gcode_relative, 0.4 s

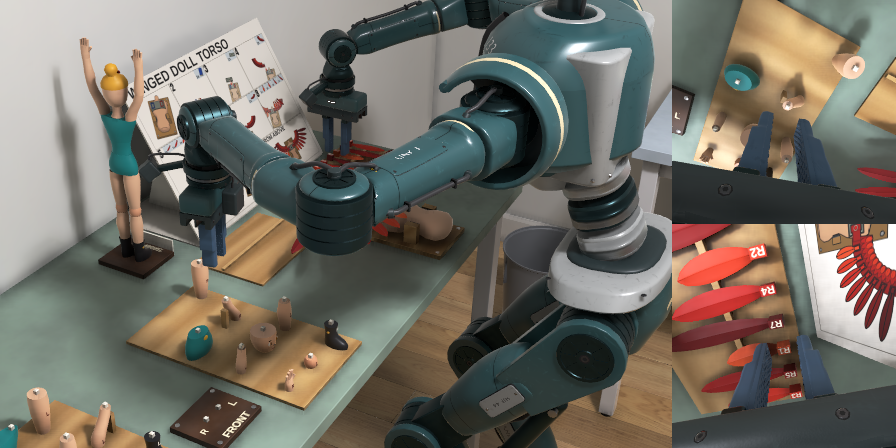R 522 -202 26, 0 0 -100, 100 0 0, 26. L 396 399 139, 0 0 -100, 21 -98 0, 22. Base. Camera -351 1396 909, 41 -76 -50, -88 -48 1

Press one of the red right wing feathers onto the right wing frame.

T1 G91 G1 X0.0 Y0.0 Z0.0 A0.0 B0.0 C0.0 S18.8
